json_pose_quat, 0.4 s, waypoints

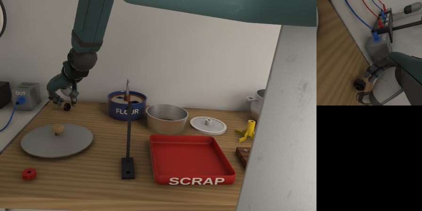R 686 242 34, 43 -28 -86, 55 84 0, 34, tips 15 22 125, 24 71 125, 6 70 126. Camera -205 274 384, 86 -36 -37, -36 -93 9
{"arm": {"position": [0.686, 0.242, 0.034], "rotation": [0.256, 0.276, 0.923, -0.078], "gripper": 0.034, "thumb": [0.015, 0.022, 0.125], "index": [0.024, 0.071, 0.125], "middle": [0.006, 0.070, 0.126]}}

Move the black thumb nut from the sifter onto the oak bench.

{"arm": {"position": [0.686, 0.242, 0.024], "rotation": [0.257, 0.276, 0.923, -0.076], "gripper": 0.019, "thumb": [0.016, 0.028, 0.125], "index": [0.024, 0.063, 0.125], "middle": [0.006, 0.061, 0.126]}}
